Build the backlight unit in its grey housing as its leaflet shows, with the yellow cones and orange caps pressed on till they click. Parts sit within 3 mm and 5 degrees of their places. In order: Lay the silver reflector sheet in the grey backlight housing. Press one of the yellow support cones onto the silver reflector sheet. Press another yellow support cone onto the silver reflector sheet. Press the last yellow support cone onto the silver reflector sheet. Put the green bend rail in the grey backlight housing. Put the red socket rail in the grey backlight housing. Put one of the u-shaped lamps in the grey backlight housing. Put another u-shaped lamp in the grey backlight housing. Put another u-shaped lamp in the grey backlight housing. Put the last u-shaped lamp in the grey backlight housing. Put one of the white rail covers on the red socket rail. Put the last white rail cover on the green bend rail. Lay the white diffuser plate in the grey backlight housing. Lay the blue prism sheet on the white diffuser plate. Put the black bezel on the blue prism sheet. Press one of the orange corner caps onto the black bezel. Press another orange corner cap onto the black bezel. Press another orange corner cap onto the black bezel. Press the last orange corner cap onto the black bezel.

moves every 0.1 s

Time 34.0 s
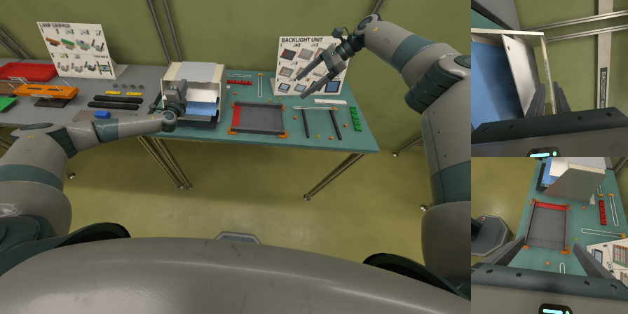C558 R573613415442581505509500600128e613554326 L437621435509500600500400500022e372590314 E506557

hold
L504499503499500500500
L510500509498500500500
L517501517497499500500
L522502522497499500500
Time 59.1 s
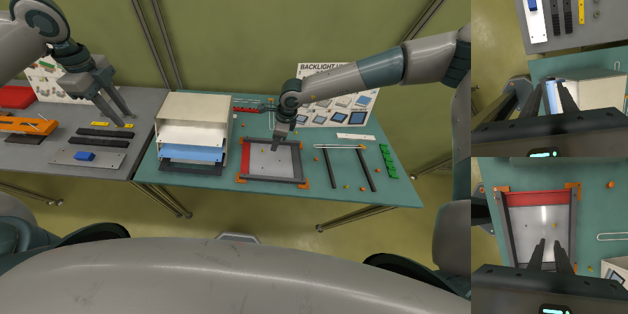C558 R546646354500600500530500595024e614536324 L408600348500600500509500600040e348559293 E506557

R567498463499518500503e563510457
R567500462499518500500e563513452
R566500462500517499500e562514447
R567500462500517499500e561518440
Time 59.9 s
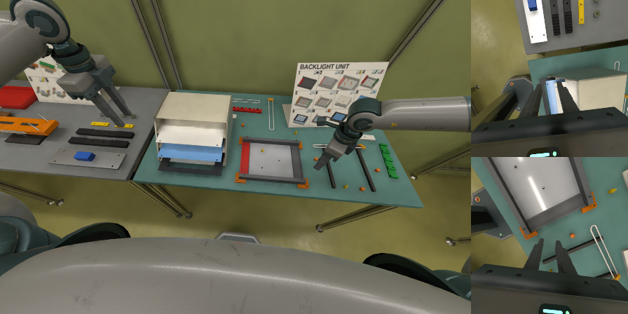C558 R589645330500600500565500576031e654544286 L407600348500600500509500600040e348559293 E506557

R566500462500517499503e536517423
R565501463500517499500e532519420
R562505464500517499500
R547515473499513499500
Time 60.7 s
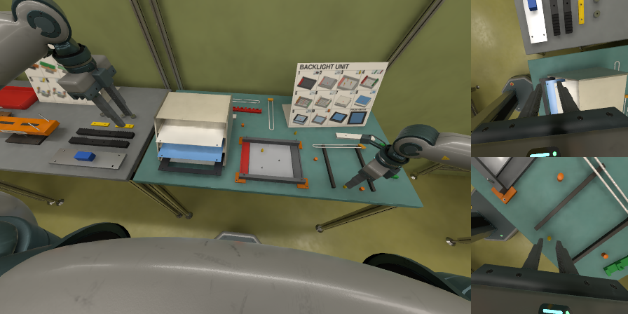C558 R618653315500600499583500556034e667553253 L407600348500600500509500600040e348560293 E506557

hold
hold
hold
hold
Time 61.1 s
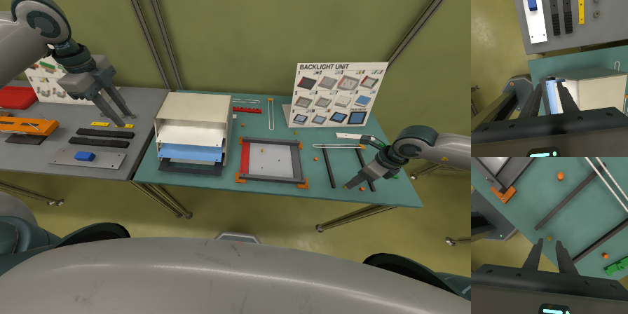C558 R618653315500600499583500556034e667554254 L407600348500600500509500600040e348560293 E506557

R499499500
hold
R499499499
hold
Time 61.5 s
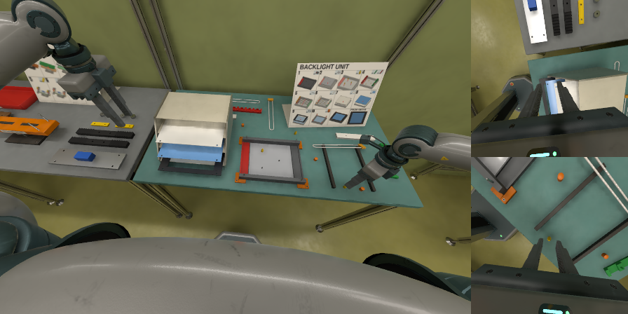C558 R618653315500600499583500556034e667554254 L407600348500600500509500600040e348560293 E506557

hold
R499510499501500500500
R498520500
R498527500
R499526500
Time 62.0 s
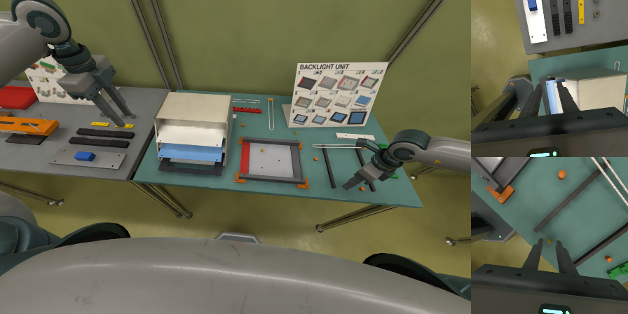C558 R617658315500600500583500556034e666555256 L407600348500600500509500600040e348560293 E506557

R499518499
hold
hold
hold
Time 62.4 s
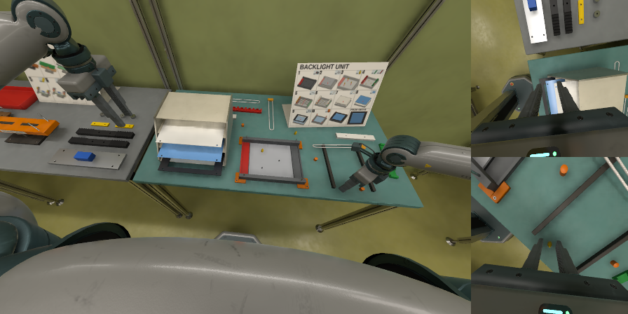C558 R617663315500600500583500556034e666556257 L407600348500600500509500600040e348560293 E506557

hold
R500499499501500501473
hold
hold
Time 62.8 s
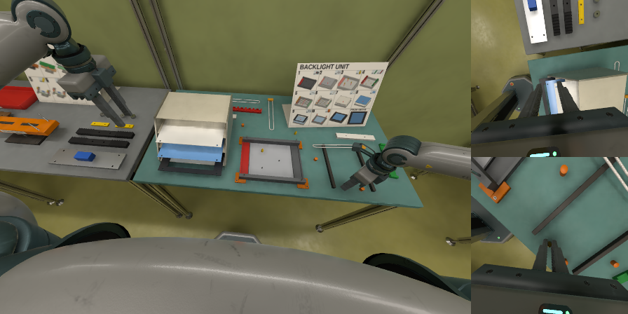C558 R617663315500600501583500556011e666556256 L407600348500600500509500600040e348560293 E506557

R500499499500500500500
hold
hold
R499484500500500500504
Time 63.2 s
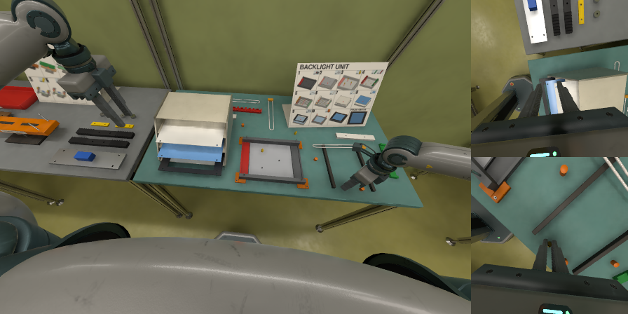C558 R617663315500600500583500556011e666556257 L407600348500600500509500600040e348560293 E506557

R497469500
R486454503500497500500
R473451506500493500500
R455462511500488499500
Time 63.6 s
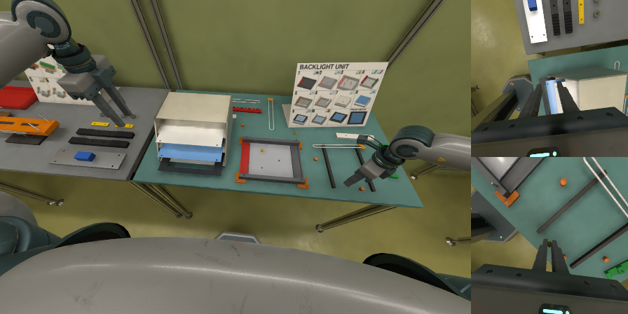C558 R614651316499600501581500559011e666554255 L407600348500600500509500600040e348560294 E506557

R443477515499484499500e483487558
R434491517499482500500
R431497518499482500500
R430499518500482501500
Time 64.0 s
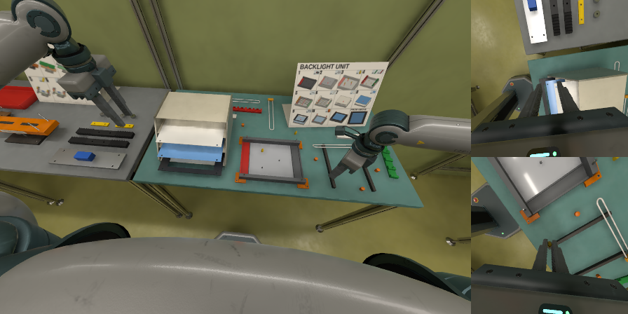C558 R595646321501600500569500572011e660550275 L407600348500600500509500600040e348560293 E506557

R430499517500481501500e459497573
R430499517500481501500e454497571
R430499518500481501500e452497567
R431499518500482501500e447500563
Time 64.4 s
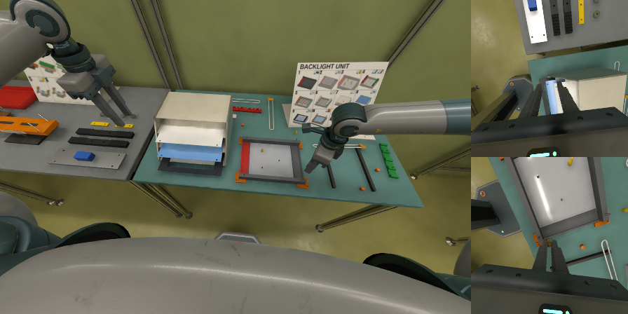C558 R574645326501600500554500584011e646549299 L407599348500600500509500600040e348559293 E506557

R431499517500482501500e444499559
R431499517501482500500
R431500517501481500500
R436507516501483501500
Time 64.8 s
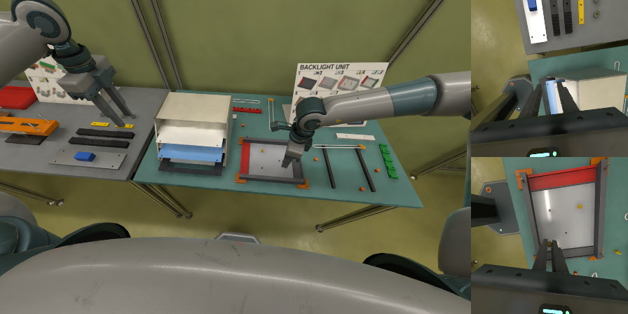C558 R549646333501600500533500594011e627549317 L407600348500600500509500600040e348560293 E506557

R444515514500485501500
R462526509500490501500
R479532504e476521514
R493526501501497501500
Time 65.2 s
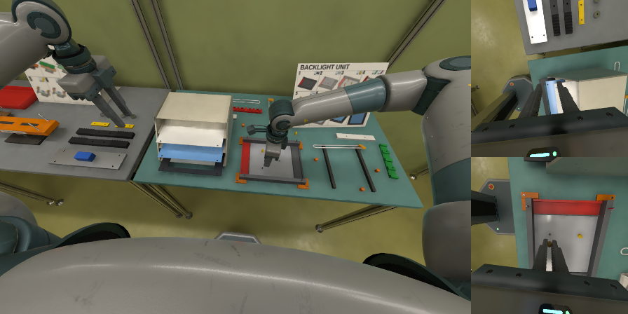C558 R535651337501600499520501598011e613555326 L407600348500600500509500600040e348560293 E506557

R499514500501499501500
hold
hold
hold
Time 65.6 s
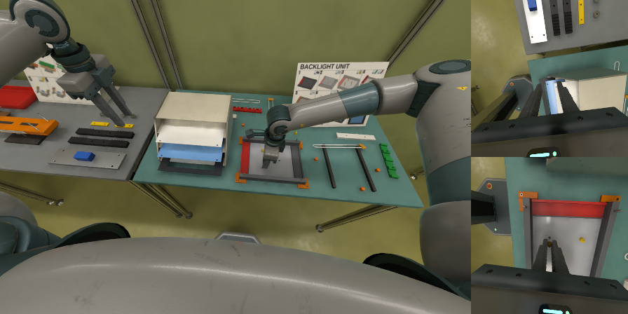C558 R534656337500600500519500598011e611556327 L407599348500600500509500600040e348559293 E506557

hold
hold
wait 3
R500500499
R499502499
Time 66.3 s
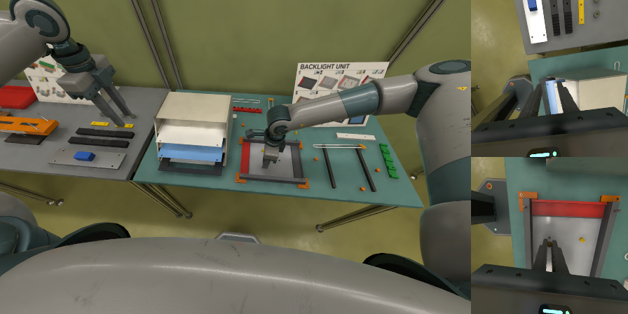C558 R534656337500600500519500598011e612556327 L407600348500600500509500600040e348559293 E506557

R497503499
R496504499
R496505499
R497505499
